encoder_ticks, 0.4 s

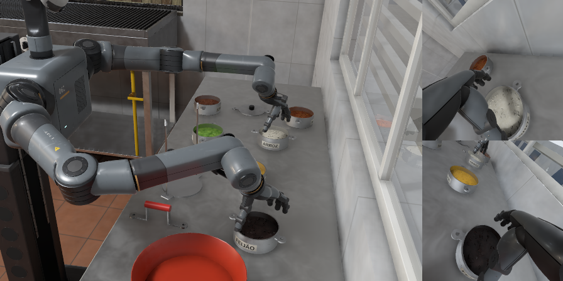R joints 58 51 -43 72 87 -66 -28, 706 -232 77, -2 -2 -100, 62 78 -3, 96, tips 16 -26 116, 31 119 115, 6 121 116, -19 120 113. L joints 75 41 -56 37 -136 80 -111, 757 324 82, -4 -3 -100, -52 -85 4, 96, tips 17 26 116, 31 -120 115, 6 -120 117, -19 -120 113. Torso joints 671. Base. Camera 676 -1103 764, -10 87 -47, 99 13 3
2704,2623,1559,2868,3038,1294,1729,96,16,-26,116,31,119,115,6,121,116,-19,120,113,2904,2514,1412,2467,503,2959,783,96,17,26,116,31,-120,115,6,-120,117,-19,-120,113,671,0,0,2048

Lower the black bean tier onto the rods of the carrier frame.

2703,2623,1558,2870,3035,1295,1731,96,16,-27,115,30,120,115,6,120,117,-19,120,113,2895,2504,1401,2463,489,2942,805,96,17,26,116,30,-120,115,6,-120,117,-20,-120,113,671,0,0,2048
